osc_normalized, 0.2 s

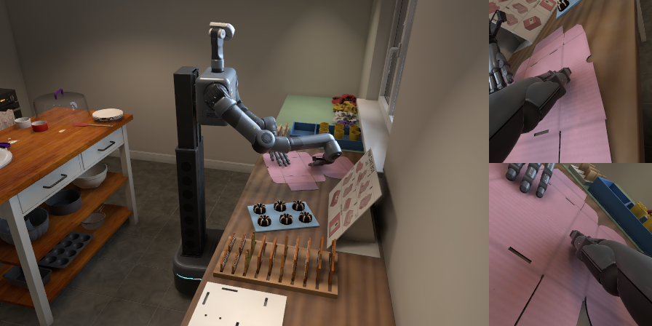R 602 -93 -12, 1 -1 -100, -19 98 -1, 30, tips 58 103 74, 33 143 96, 6 157 97, -22 145 96. L 354 61 -14, 0 0 -100, -54 84 0, 32, tips 58 -103 74, 34 -144 95, 6 -158 95, -22 -146 95. Base. Camera 360 -1839 891, -8 90 -44, 99 10 2

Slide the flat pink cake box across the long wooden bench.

[0.000, -0.005, -0.003, 0.000, 0.000, 0.000, 0.43, 0.000, 0.000, 0.000, 0.002, 0.006, -0.009, 0.000, -0.002, -0.009, 0.000, -0.001, 0.000, -0.003, 0.002, -0.001, 0.000, 0.000, 0.000, 0.40, 0.000, 0.000, 0.000, 0.000, 0.000, 0.000, 0.000, -0.011, -0.014, 0.000, 0.000, 0.000, 0.000, 0.000, 0.000]
